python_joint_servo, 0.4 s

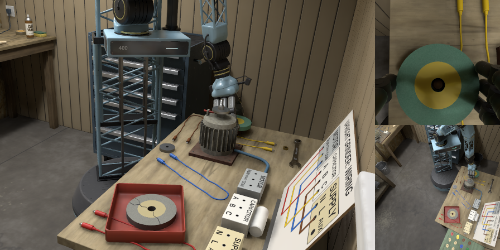R joints -24 41 13 135 9 -17 65, 484 333 48, 26 28 -92, 74 -67 0, 122, tips 0 -72 176, 30 65 178, 0 73 178, -30 65 178. Torso joints 564. Base. Camera 1642 -234 575, -87 28 -40, 28 96 7
arm.servo_j([-0.415, 0.712, 0.230, 2.361, 0.163, -0.303, 1.132])
arm.gripper.move(0.122)
arm.move_thumb(0.000, -0.072, 0.176)
arm.move_index(0.030, 0.065, 0.178)
arm.move_middle(0.000, 0.073, 0.178)
arm.move_ring(-0.030, 0.065, 0.178)
torso.move(0.564)
base.move(0.000, 0.000, 0.000)

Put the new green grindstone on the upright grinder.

arm.servo_j([-0.416, 0.712, 0.229, 2.361, 0.164, -0.303, 1.131])
arm.gripper.move(0.103)
arm.move_thumb(0.000, -0.046, 0.178)
arm.move_index(0.030, 0.054, 0.179)
arm.move_middle(0.000, 0.057, 0.180)
arm.move_ring(-0.030, 0.055, 0.179)
